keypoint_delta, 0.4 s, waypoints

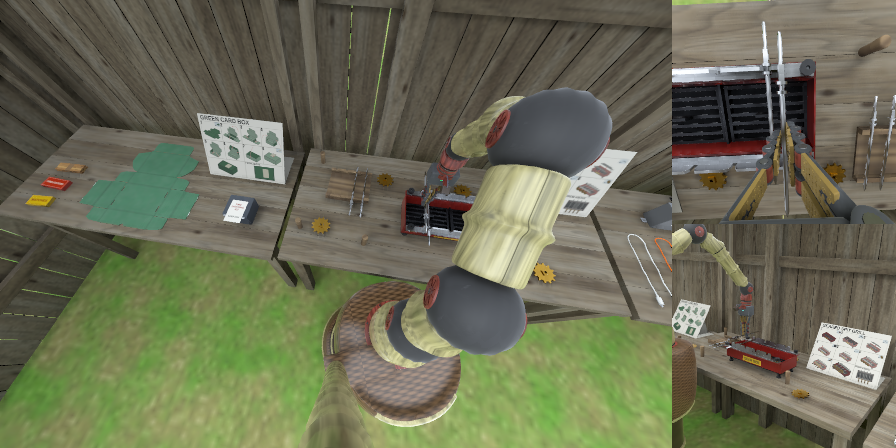R 364 748 509, -1 100 1, -98 -1 17, 7. Base. Camera 918, 0 88 47, 100 0 0

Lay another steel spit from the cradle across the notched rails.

R585500459495500501508501498 B500500500
